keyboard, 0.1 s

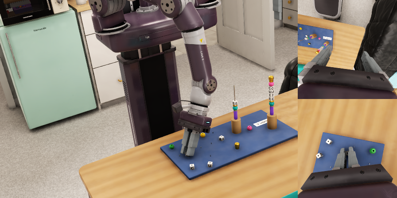R 15 749 1129, -36 85 -37, -71 0 70, 13. L 427 429 1416, 0 100 0, 92 0 40, 94. Base. Camera 778, -6 43 90, 99 15 0

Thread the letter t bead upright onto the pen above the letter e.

R> d1 r2 w1 q1 x5
